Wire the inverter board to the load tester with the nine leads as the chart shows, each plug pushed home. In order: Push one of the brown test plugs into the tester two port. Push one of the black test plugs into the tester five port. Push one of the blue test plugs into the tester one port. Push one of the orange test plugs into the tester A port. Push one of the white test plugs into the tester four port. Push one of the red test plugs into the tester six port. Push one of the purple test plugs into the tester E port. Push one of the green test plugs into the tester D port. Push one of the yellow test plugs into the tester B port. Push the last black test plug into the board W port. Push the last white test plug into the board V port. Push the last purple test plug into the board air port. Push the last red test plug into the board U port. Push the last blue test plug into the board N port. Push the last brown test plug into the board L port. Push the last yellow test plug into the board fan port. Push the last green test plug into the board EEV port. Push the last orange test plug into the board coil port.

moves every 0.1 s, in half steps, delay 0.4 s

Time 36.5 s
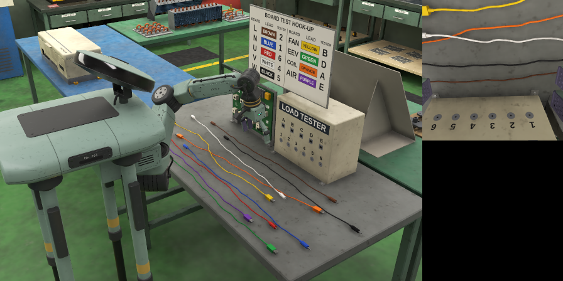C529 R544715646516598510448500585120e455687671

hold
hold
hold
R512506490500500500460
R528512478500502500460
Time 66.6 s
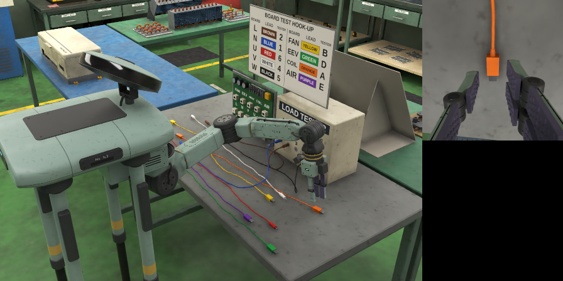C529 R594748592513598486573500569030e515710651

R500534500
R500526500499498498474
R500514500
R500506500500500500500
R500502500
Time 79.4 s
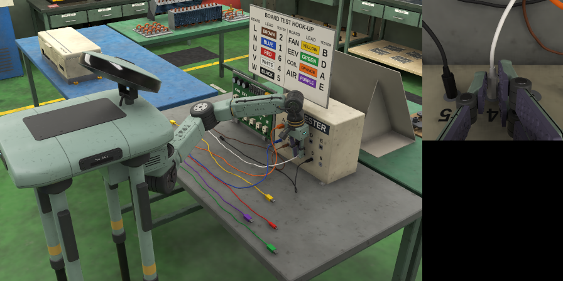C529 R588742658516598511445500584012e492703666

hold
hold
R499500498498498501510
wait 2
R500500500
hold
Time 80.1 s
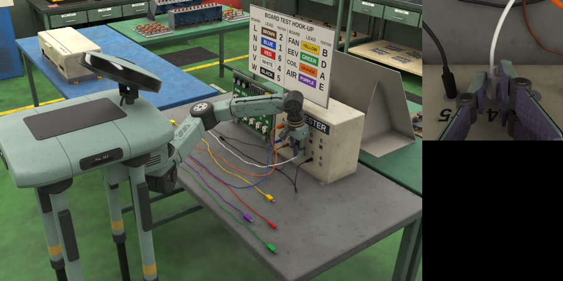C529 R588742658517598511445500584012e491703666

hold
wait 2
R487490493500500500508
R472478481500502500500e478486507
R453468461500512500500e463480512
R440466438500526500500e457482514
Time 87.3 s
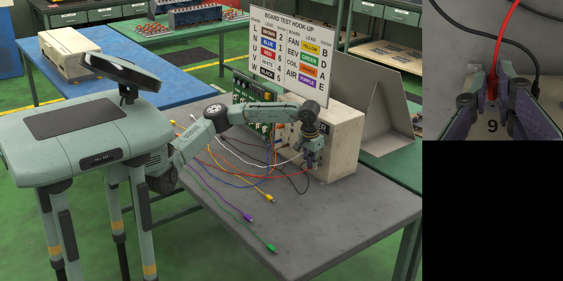C529 R598742635515598511443500582011e505701657

hold
R503500500500500497500
R499500498500500500500
R498500497
hold
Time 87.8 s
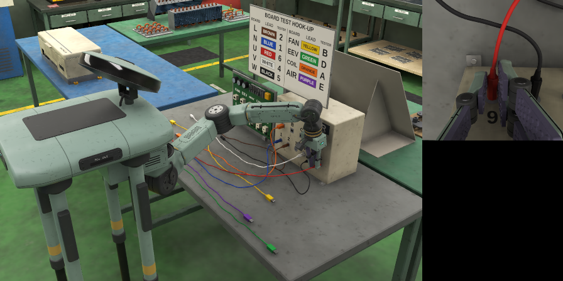C529 R601742637516598511443500582011e507702656

hold
R499500498498500501510
hold
R500500500
hold
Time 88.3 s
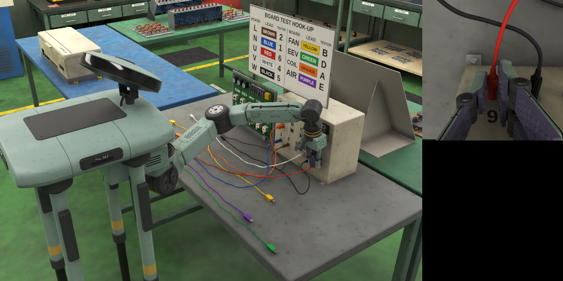C529 R601742637517598512443500582011e506702656

hold
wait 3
R488490492500500500508e493488503
R473478483500502500500e483482508
R450466473500512500500e467480519
R431462465500524500500e454484526
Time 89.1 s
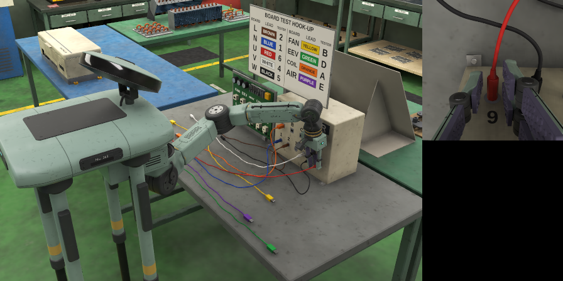C529 R601742637516598511443500582022e507702656

R411468453500540500500e441488535
R399482445498548501500
R397498439500552503500
R399508432500554503500e454520529
R404512425500556503500e462518523
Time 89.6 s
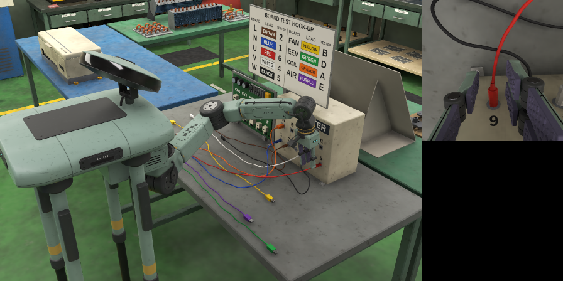C529 R591736632517598510450500587030e500698660

R409514424498556501500e473522517
R409518424500556503500e483528514
R409518424500556503500e490528510
R413516423500554503500e499524506
R415516422497554502500e506522501
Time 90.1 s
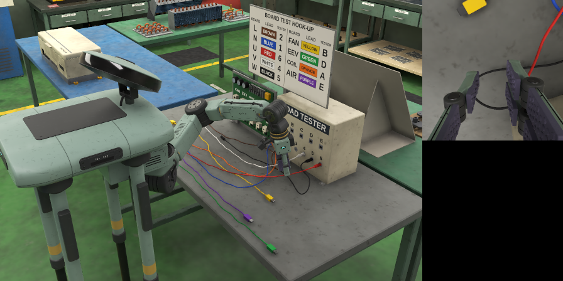C529 R566735615520598502495499600030e486701668

R418518427498556504500
R428520435500556503500
R441524445498556501500
R459528458498554501500
R480530478500544503500
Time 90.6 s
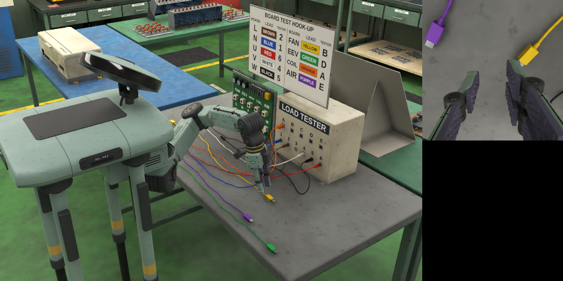C529 R543739594518598492543499590030e484707670

R493528491500534503500
R499516498498518501500
hold
hold
hold
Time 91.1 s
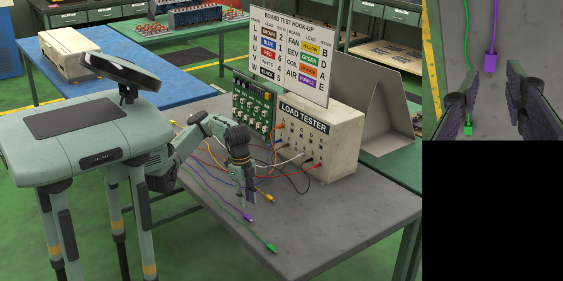C529 R530746582512598485579499561030e489716669

R500516500500500500496
R500532500e494514502
R500542500e493520503
R501542502e493520503
R500536500
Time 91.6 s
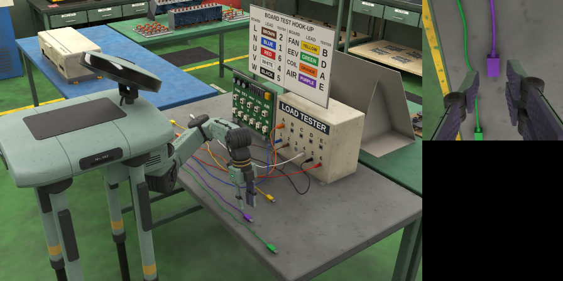C529 R530748582510598484584500555030e489719669

R500524500500500500474
R500512500
R500506500
R500502500
R500500500
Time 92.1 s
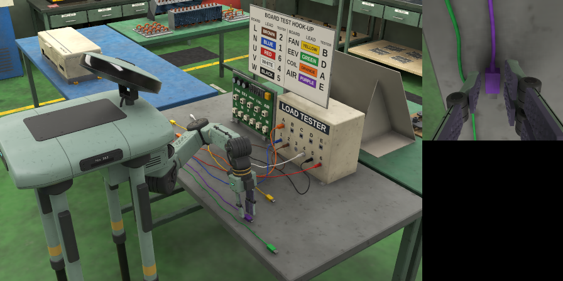C529 R530757582510598484584500555026e487724670

hold
hold
R500482500
R502460503500498500500
R513436513500488500500
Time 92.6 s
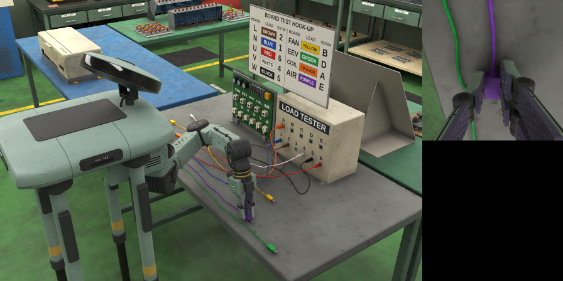C529 R530759582510598484584500555016e487725670

R524422524500476500500
R546420545500462500500
R564432561500452500500e478438502
R577442574500446500500e463420504
R581452576502446499500e469424499
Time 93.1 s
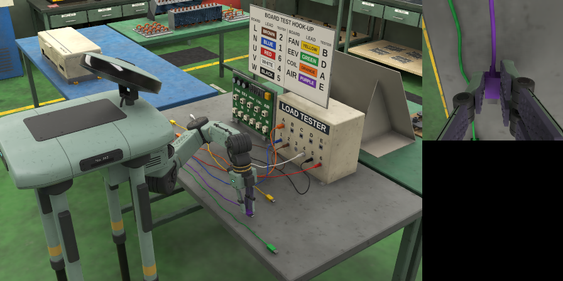C529 R531752583511598484582500557016e488721670

R582456577502446499500e485446494
R585456578502446499500e501458489
R587454577502446499500e510458484
R588454575502446499500e519458479
R590458577502444499500e526458474
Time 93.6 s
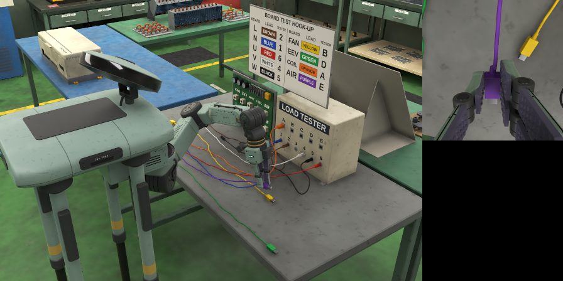C529 R547734599516598490552501585016e482704670

R591464576502446499500e533464471
R593476572502446496500e545476469
R592492564503446498500e556496468
R584510551502446499500e558500467
R569520535502448499500e545498469
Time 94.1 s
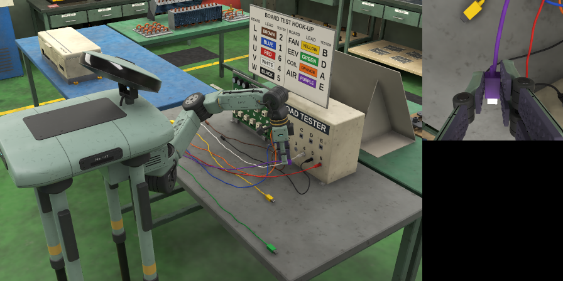C529 R569722619518598498506501600016e486693665

R549518522503456498500
R534516514503466498500
R518510506502482499500
hold
hold
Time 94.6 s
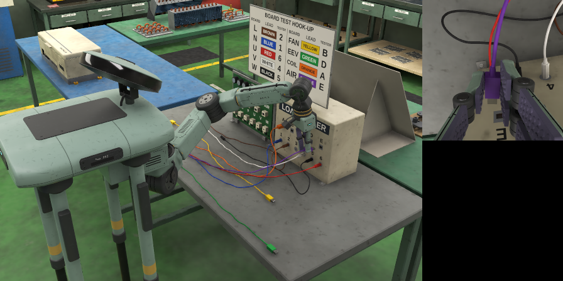C529 R591721634516598507459501591016e499690657

hold
hold
hold
hold
R505502503
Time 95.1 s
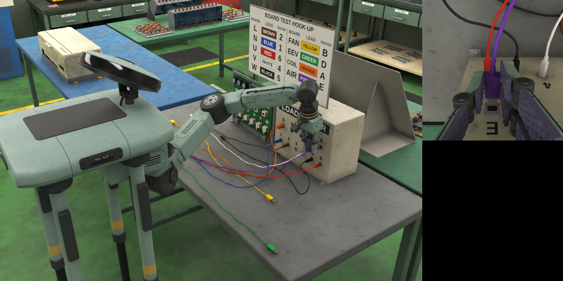C529 R595723636516598511445500584016e503690655

R511502507500498500500
R515502509
R513500507
R513500507
R515500509502500499500
R517502512502500496500
R520502512503500495500
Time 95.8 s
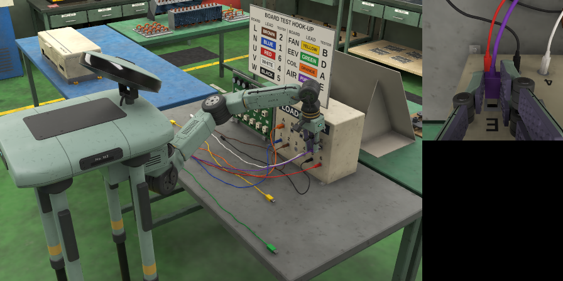C529 R597723637515598510444500583016e504690654

R516502510
R512502508502500496500
R504500502500500497500
R499500498499500498500
R496500498
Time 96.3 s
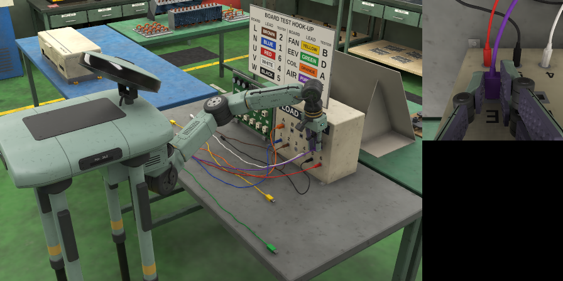C529 R599723639516598511444500583016e506691652

hold
hold
R499500498500500503510
R500500500
hold
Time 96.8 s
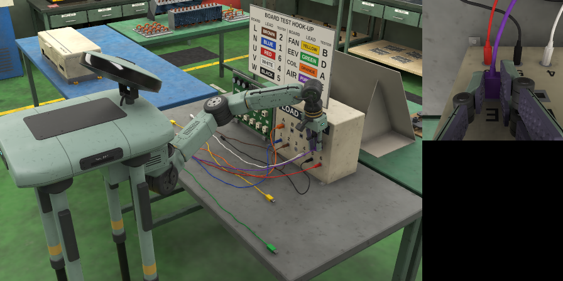C529 R600723639517598511444500583016e506691653

hold
hold
hold
hold
R488490492500500500504
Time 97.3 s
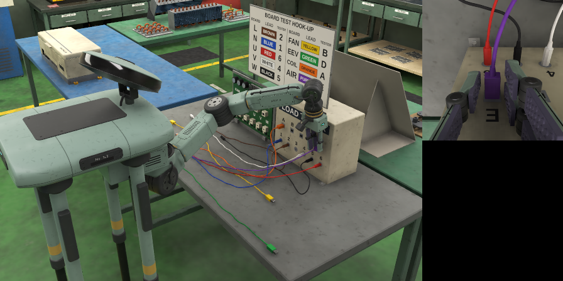C529 R600723639516598511444500583026e507691652

R472478481500502500500e476482509
R448464470500510500500e463476517
R430460461500518500500e453480525
R412472448498530501500e445490534
R406488434498540501500e443500535
R414508418498544501500e461510528
R431522404500544503500e483516517
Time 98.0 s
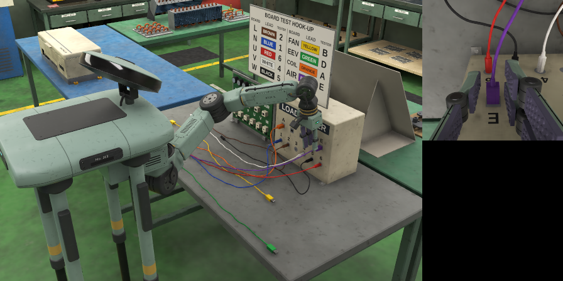C529 R592718634517598510448500586027e502688654

R443532394500544503500e505518506
R452536392498544501500e517520499
R456536394498542501500e526520494
R457536391498542501500e534520488
R457536388498544501500e541514480
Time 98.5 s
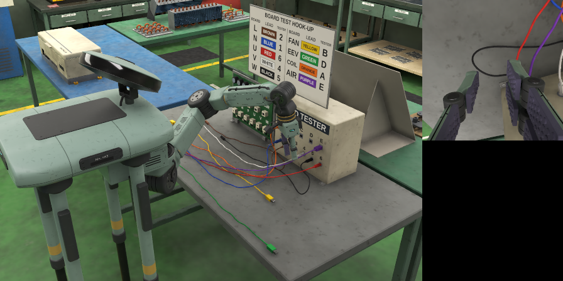C529 R572718614520598505481499598030e491688661

R459536392498544501500
R461536390498544501500
R463536393498542501500
R461536390498544501500e557512457
R462534395498542501500e557508449
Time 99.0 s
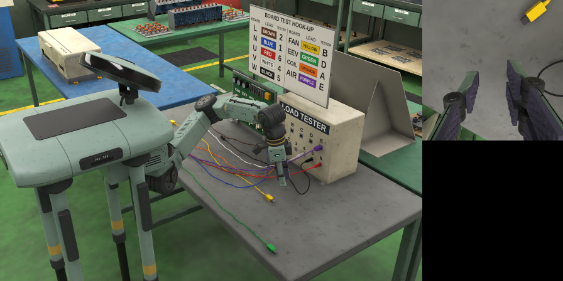C529 R561727586520598497520499598030e498692659

R463536396498544501500e557512447
R470536408498542501500
R477538426498542501500
R483538444500542500500
R493534469500534500500
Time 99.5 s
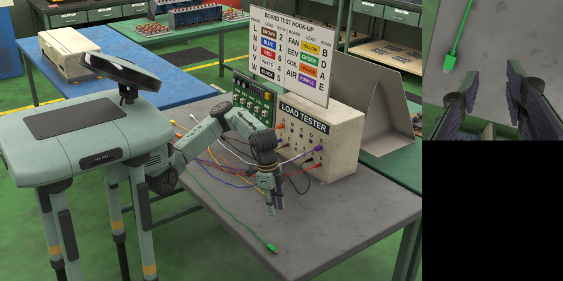C529 R551737557516598490556499583030e512695649

R500530487498526501500
R503516498497514500500
R500506500
hold
hold
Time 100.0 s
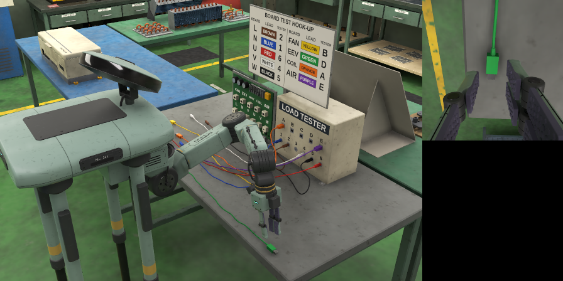C529 R547746542511598485581500559030e524702639

R501516502500500500496
R500532500e500508503
R500542500
R500542500
R500536500
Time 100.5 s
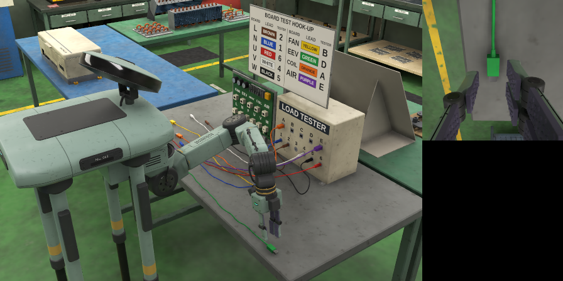C529 R547748542511598484583500555030e524704639

R500526500500500500474
R500512500
R500506500
R500502500
hold
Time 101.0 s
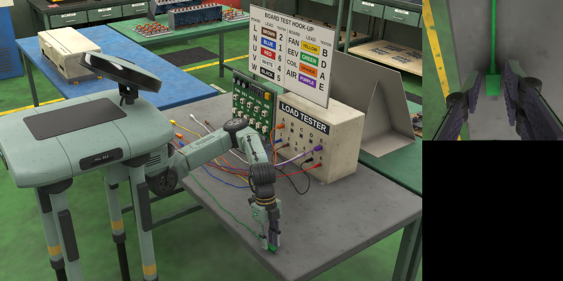C529 R547758542511598484583500555025e524708640

hold
R498482501
R501460504
R505436519500490500500e485464510
R511422542500480500500e470456524
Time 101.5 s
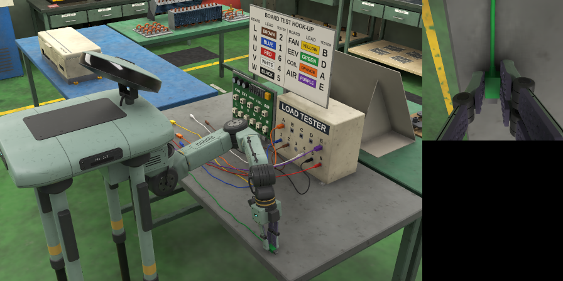C529 R547759542511598484583500555016e524709640

R519424575500470500500e453460543
R523442597501462502500
R529458613501458502500
R530464617500456500500
R531468616500458500500
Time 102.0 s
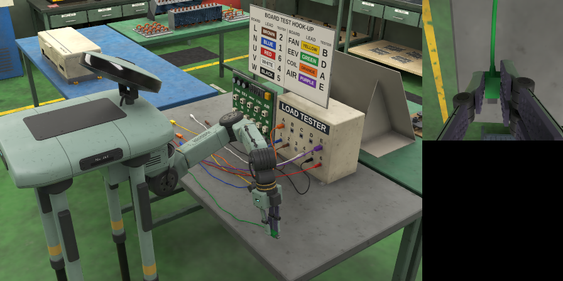C529 R548745548513598485578500563016e521703643

R532468617501458502500e434488545
R532468617501458502500e438486537
R534468616502456499500e441482529
R534468613502456499500
R536468615503456500500
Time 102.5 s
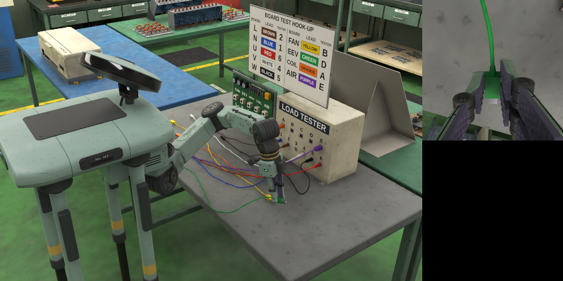C529 R556734578517598490549501587016e504700658

R536466615503458500500
R537468617502458499500
R538470615502458499500e475480504
R543474612500458500500e488478497
R552484604502458499500e504482492
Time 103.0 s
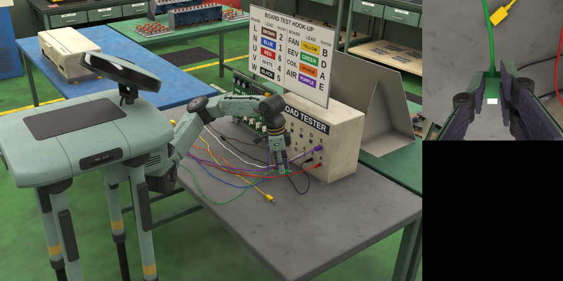C529 R563726605519598496516501599016e489697665

R561498595502456499500e518490488
R563510572503456500500e533492481
R559518545502460499500e541500480
R550520527503466498500e535500483
R534518514503474498500e523498487
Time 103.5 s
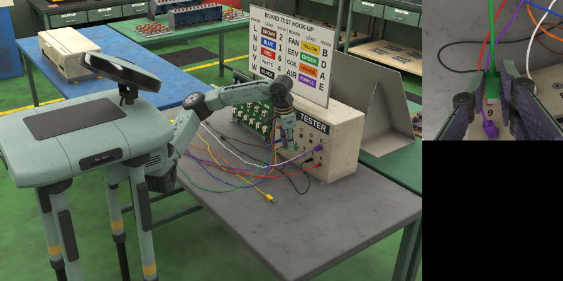C529 R573719635518598503478501597016e485693666

R519510505502486499500
hold
hold
hold
R507500502500498500500
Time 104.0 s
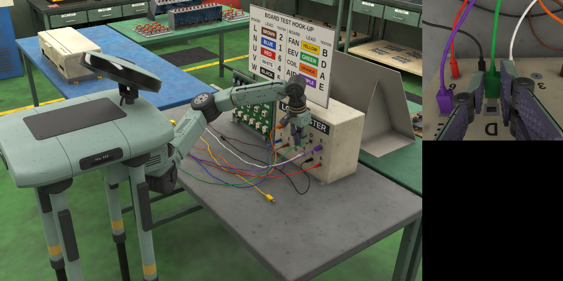C529 R587723648516598510445500584016e494692661

R513500507
R516502507
R513502507
R513500507502500499500
R515498509
R520500512502500496500
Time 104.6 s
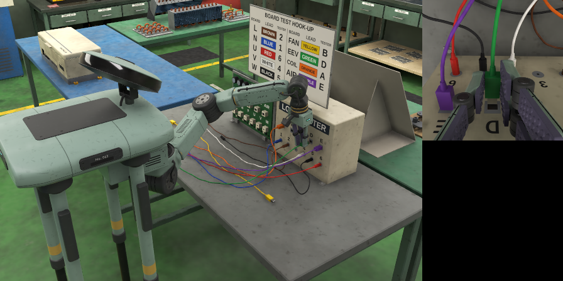C529 R589723648516598510444500583016e495692660

R520500512503500495500
R517500509
hold
R504500502500500497500
R499500498
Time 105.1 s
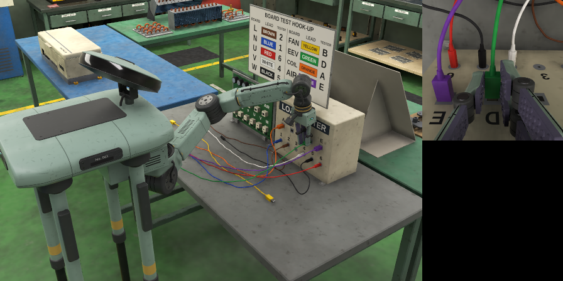C529 R591723650515598511444499583016e498692659

R499500498500500500500
R499500498500500500500
hold
hold
R500500500500500500510
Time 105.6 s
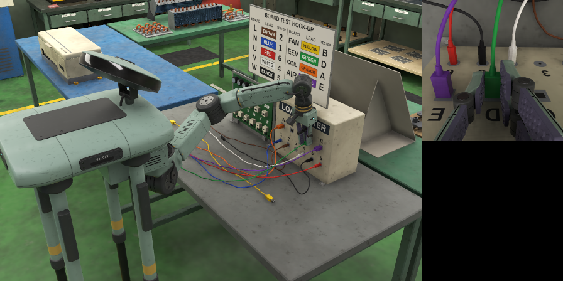C529 R592723651516598511444499583016e498692659

R502500499
hold
hold
hold
hold
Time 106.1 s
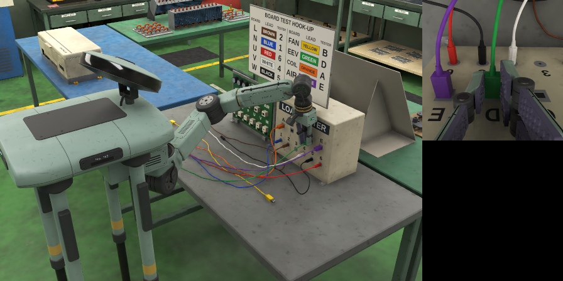C529 R592723651516598512444499583016e498692659

hold
R489492493500500500504
R476482486500504500500
R457468478500514500500e467482513
R441462471498528501500e454482519
R423468462498544501500e443494528
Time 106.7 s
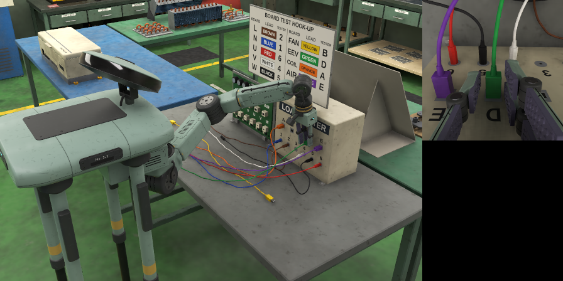C529 R592723651516598512444499583026e499692659

R408482453498556501500e433508535
R409510444498562501500e438526537
R424534438498562501500
R438554432500562503500e470548527
R445564431500564503500e471528518
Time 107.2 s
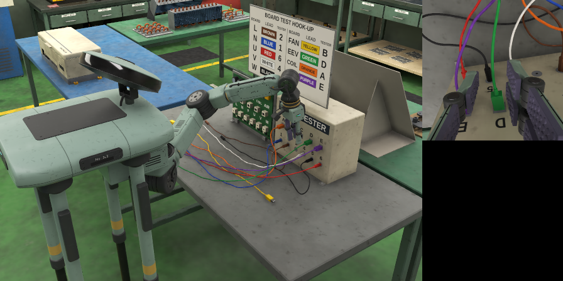C529 R578716643519598507466500594030e489690663

R451568429500564503500e476524514
R455568431498562501500e488540514
R462566436497562502500e504556512
R468564447497564502500e509556508
R479556461498562501500
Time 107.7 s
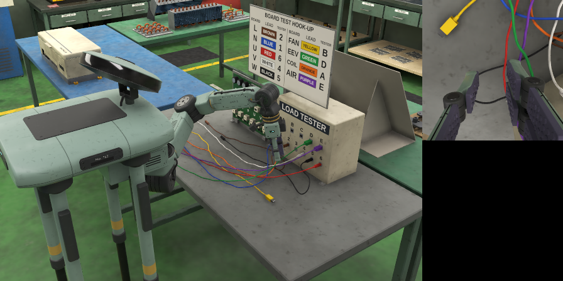C529 R560727626519598497521499598030e476698670

R489550473500560500500
R497540487500550500500
R503530498498538501500
R501514502498522501500
R501504502
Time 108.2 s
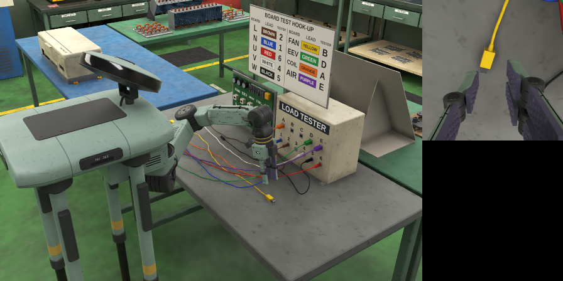C529 R552743612514598487570499572030e476710673

hold
hold
R500516500500500500496
R500532500
R498544501e492516506
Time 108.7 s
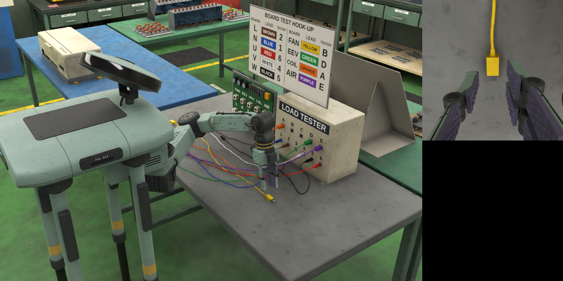C529 R552748611510598483585500553030e478717673

R498542501
R500536500
R500526500500498500474
R500514500
hold
